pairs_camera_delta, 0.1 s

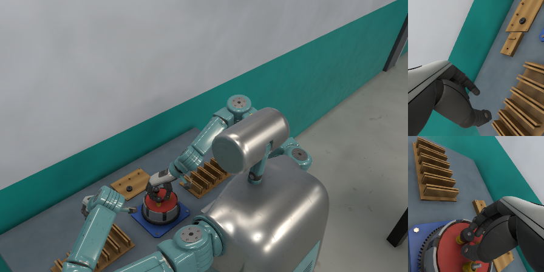R -168 230 1337, -9 78 61, -99 -10 -1, 27, tips 15 24 125, 23 67 125, 6 65 124. L -361 277 1120, -31 82 48, 52 57 -64, 21, tips 15 -22 125, 15 -72 126, 6 -43 74. Base. Camera 1142, 9 -78 -62

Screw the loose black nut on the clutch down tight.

R: position x=-1 y=+6 z=-5 rotation rx=+0.0 ry=+0.0 rz=+0.1 grip=-1 thumb thumb_x=+0 thumb_y=+0 thumb_z=+0 index index_x=-1 index_y=-4 index_z=-1 middle middle_x=+1 middle_y=+4 middle_z=+1 | L: position x=+0 y=+0 z=+0 thumb thumb_x=+0 thumb_y=+0 thumb_z=+0 index index_x=+0 index_y=+0 index_z=+0 middle middle_x=+0 middle_y=+0 middle_z=+0 | base forward=+0 left=+0 turn_left=+0.0
